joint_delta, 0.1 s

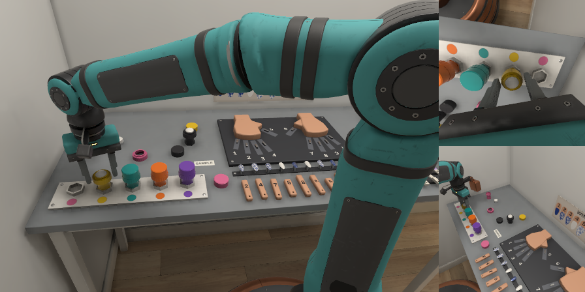R joints -70 0 111 0 69 37, 260 541 58, 0 0 -100, -55 84 0, 50. Camera -226 234 527, 81 3 -59, 8 -100 5

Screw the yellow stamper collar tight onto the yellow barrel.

R499500499500501121500
